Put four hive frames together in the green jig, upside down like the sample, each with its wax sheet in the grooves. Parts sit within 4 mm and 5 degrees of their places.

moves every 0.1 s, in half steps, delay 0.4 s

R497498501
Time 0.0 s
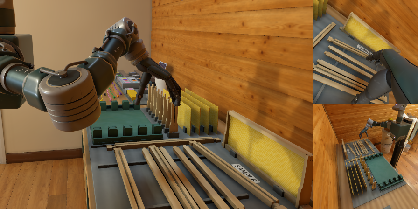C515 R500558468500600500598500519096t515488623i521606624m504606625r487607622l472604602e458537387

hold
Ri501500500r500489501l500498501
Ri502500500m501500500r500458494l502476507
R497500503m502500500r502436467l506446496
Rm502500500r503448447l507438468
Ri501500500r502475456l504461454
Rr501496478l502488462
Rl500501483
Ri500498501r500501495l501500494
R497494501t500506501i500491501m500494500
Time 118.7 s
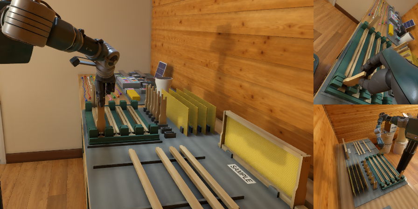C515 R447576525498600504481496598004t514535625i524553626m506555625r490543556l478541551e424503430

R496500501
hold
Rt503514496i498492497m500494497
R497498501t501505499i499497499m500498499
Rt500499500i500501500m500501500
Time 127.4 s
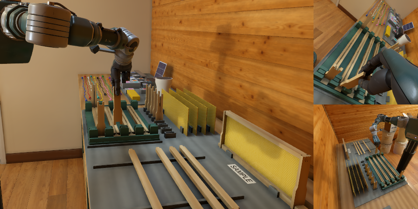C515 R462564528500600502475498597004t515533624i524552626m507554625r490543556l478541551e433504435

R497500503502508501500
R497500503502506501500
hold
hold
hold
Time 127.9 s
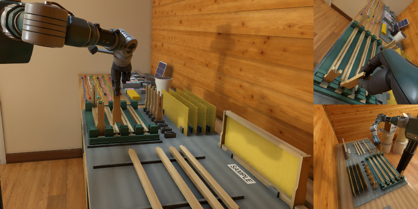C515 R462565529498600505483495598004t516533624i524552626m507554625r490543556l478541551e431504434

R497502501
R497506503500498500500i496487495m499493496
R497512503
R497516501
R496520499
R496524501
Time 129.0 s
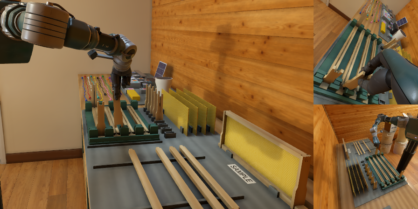C515 R462570529497600506484494599004t517533625i523552626m506553624r490543556l478541551e432505434

R497522501t499518494m500497498
R500514500
hold
hold
R497506501
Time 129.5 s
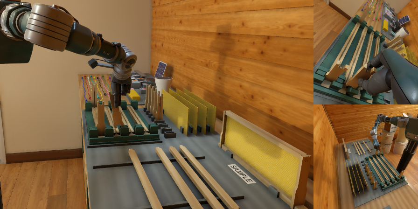C515 R462577529497600505484494599003t517534624i523552626m505552624r490543556l478541551e434506435

R497504501t504516495i497486494m500497499
R499494502
R499482502
R497464501t504513496i497487494m500498499
R496452501t505510497i497489495m501500500
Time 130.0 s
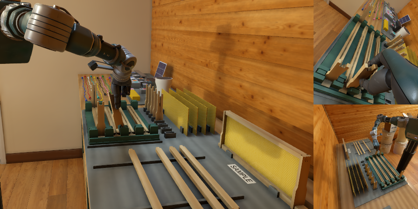C515 R462578529497600505484494599002t514535624i523552626m506552624r490543556l478541551e434506436

R496454501
R496468501
R497482501m500499500
hold
hold
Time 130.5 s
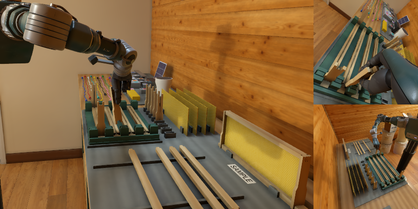C515 R462572529497600505484494599001t513536624i525551626m506552624r490543556l478541551e432505435

R497500501
hold
Rt506510497i496488495
R497500503
hold
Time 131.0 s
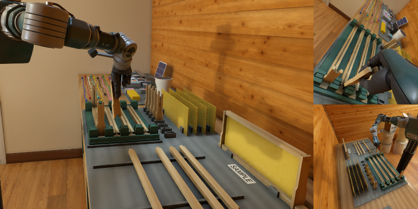C515 R462568529497600505484494599001t514536624i525552626m506552624r490543556l478541551e431504434

R497500501
hold
hold
R497500501499502502500
R497502501499506502500t506510497m500501500
R499504502499510502500
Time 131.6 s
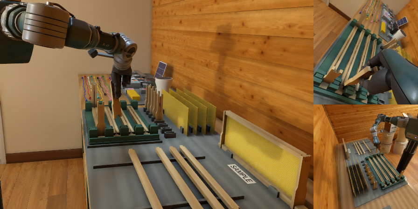C515 R462568529497600505484494599001t515535624i524552626m506552624r490543556l478541551e432504434

R499506502499510502500
R497506501499510502500
R497504501499510502500
R500504500499512502500
R500504500499512502500t506511497
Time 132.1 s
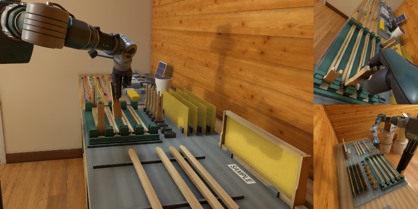C515 R462569529496600505489495599002t515535624i524552626m506552624r490543556l478541551e432504434

R498506499499510502500t506512497i496487495
R497506501499510502500t506512496
R499504502499510504500i497486494
R499504502499510504500
R499504502499512502500
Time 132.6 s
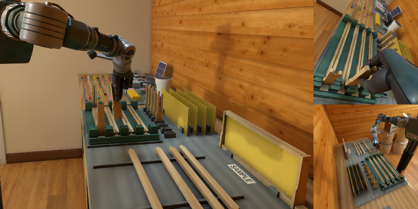C515 R463570529494600505499495600002t515535624i524552626m506552624r490543556l478541551e431504434

R497504501499512502500t505513496m499495498
R498504499497510501500i494486494
R500506500497510501500
R499506502499512502500t506514496
R499504502499512502500
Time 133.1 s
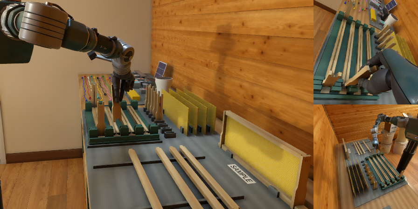C515 R463572529492600505510496599001t516535624i526552626m506553624r490543556l478541551e431504434

R500504500499510502500i495484493m500500499
R499504502499510502500t505514495
R499506502499510502500m501500500
R497506501499510502500t503512496i501487495m501503502
R497506501499508502500t501511496m501505503
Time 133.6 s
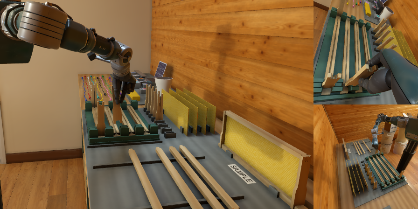C515 R464573529490599505520497598000t516536624i524553626m505549623r490543556l478541551e430504433

R497506501499506502500t500511497i502486495
R497504501i499487495m500501501
Rm500498499
hold
Rt504512496m500498498
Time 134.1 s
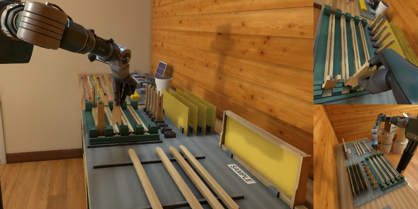C515 R464575529488599505528498596002t517535624i523553626m506551624r490543556l478541551e430504433

Ri496488495
R497500501498504499500t504513496
R497500501497506501500i496487495m500499500
R497500503497508501500
R499502504497508501500t505513496
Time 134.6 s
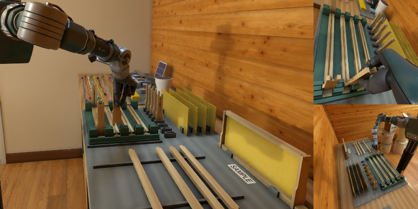C515 R464576529488599505528498596001t515535624i525552626m506550623r490543556l478541551e430504433

R497508503498504499500t505514495i496487494
R497516501i496486494
R496520501
R496518501i494486494
R496512501t505514496
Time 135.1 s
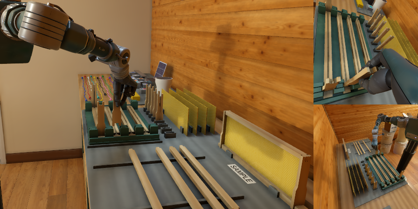C515 R464576529487599504534500594001t515535624i525552626m506550623r490543556l478541551e431505434

Ri493485493m499499499
Ri495485493m500499500
hold
Rt507515495i493486493
R494500498499508496500t508515495i499484494m500501501
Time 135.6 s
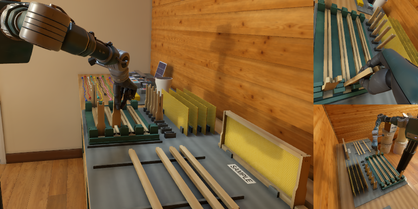C515 R464579530488599504534500594000t514536624i524552626m506549622r490543556l478541551e432505434

R494494498500516494500
R494494498500522494500
R496496499501522496500t505515495i495484493m500498499
R498500499501516498500
R497504501500510500500
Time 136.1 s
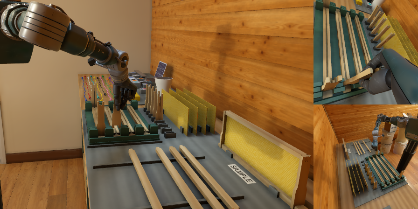C515 R464579529490599504537500593001t515535624i522553626m506549623r490543556l478541551e431505434

R497508501500502500500
R496512501500496500500
R496516501t508515495
R496518501497496501500
hold
